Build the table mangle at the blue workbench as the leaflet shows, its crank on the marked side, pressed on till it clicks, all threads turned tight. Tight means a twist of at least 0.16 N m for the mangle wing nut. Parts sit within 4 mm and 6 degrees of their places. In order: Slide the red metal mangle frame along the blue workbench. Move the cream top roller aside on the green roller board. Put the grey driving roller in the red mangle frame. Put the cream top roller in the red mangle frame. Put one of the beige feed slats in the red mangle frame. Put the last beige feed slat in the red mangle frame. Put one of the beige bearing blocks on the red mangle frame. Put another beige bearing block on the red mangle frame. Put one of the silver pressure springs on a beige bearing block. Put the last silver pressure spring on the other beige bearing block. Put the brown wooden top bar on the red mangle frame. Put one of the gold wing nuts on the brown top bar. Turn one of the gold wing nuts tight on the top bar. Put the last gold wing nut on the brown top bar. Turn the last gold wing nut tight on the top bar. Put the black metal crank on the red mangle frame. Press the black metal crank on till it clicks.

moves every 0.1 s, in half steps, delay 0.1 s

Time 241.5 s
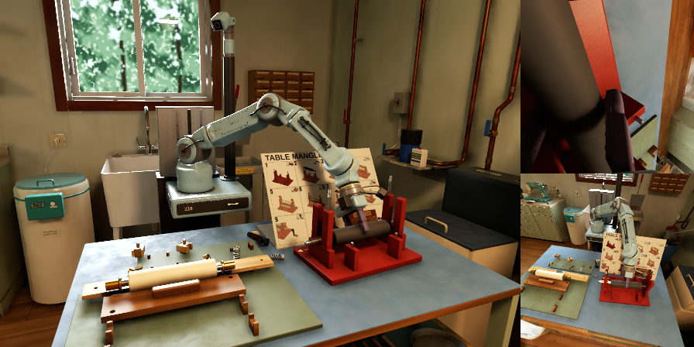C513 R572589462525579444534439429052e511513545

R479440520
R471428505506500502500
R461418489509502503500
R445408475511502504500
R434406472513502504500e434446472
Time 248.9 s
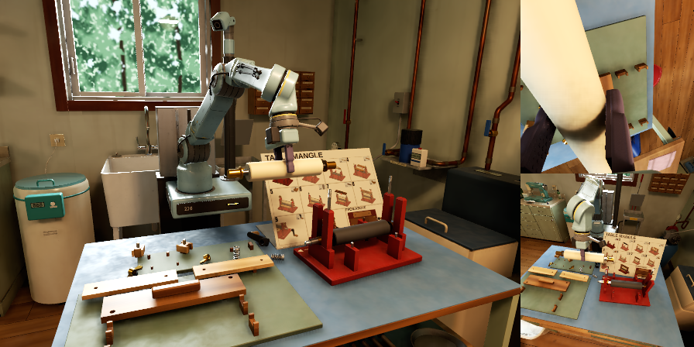C513 R521544440513595471538468413043e474491525

R608496542492496497500
R599496539494498498500
R574498531496498499500
R552496521497498497500
R524496510
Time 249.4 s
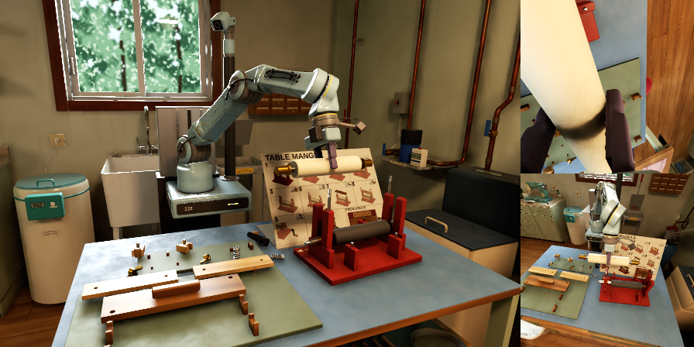C513 R546544450516593466539463416043e487496531

hold
R497496501
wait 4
R499496502
hold
hold
B500504500
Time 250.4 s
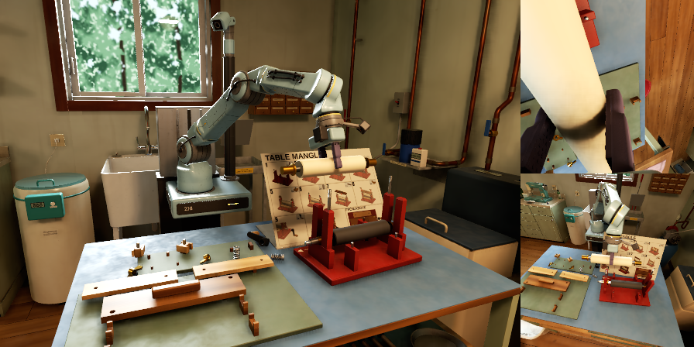C513 R548544451517592466539462416043e489497532

B500515500
R501498503499500502500 B500528500
B500535500
B500529500
hold
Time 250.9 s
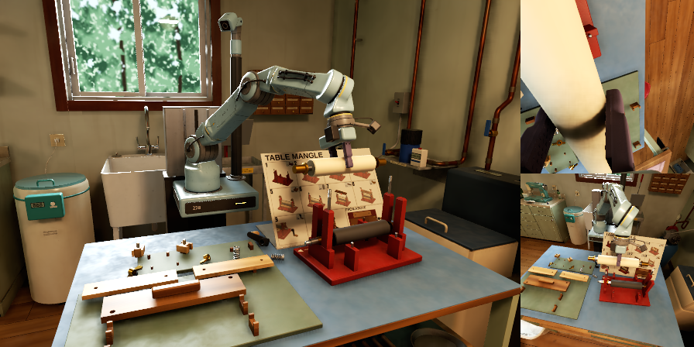C513 R558544454516592465539462416043e498497535

hold
hold
hold
hold
hold
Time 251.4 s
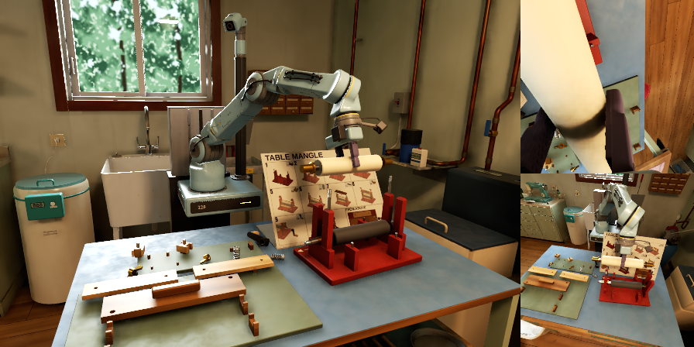C513 R560544455516592465539462416043e501497537

hold
R499496502
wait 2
R522510509
R544522519
R557534525
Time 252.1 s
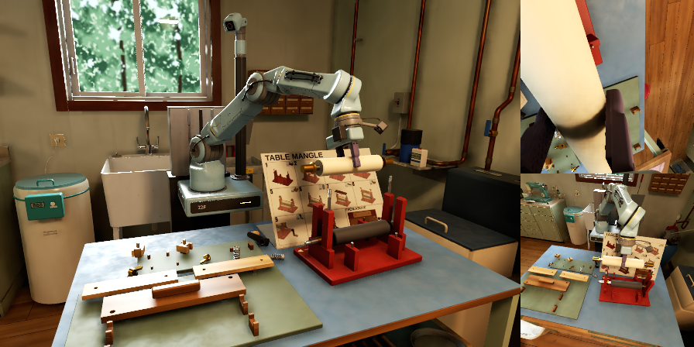C513 R562545456516592465539462416043e502498537

R551536523
R535546516
R516554508
R505556504
R499542502
